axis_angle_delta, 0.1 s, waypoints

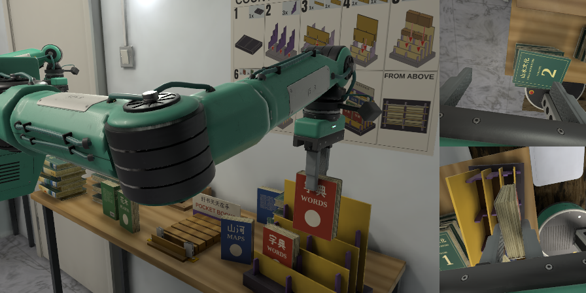R 438 -637 1060, 0 2 -100, -100 -4 0, 24. L 443 490 1096, 1 0 -100, 0 -100 0, 110. Base. Camera -147 -945 1283, 70 67 -24, 69 -73 -1

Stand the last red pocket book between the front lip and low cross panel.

right position: 1.2 -0.9 -5.2; rotation: -0.05 0.01 -1.00 6.5; gripper: 1.8
left position: 0.0 0.0 0.0; rotation: -0.05 1.00 0.04 0.5
base: 0.0 0.0 0.0
